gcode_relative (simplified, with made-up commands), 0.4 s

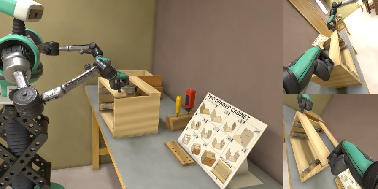R 485 -250 262, 24 24 -94, 66 67 34, 0, tips 21 44 81, 17 49 125, 6 44 74, -10 40 66, -22 39 60. L 464 124 251, 10 -33 -94, -26 90 -34, 0, tips 21 -44 80, 17 -47 124, 6 -43 75, -10 -40 66, -22 -39 59. Base. Camera 203 -1506 646, 29 91 -30, 96 -29 5

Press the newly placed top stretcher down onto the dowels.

T1 G91 G1 X-0.1 Y0.9 Z-6.1
T2 G91 G1 X-0.3 Y0.2 Z6.4
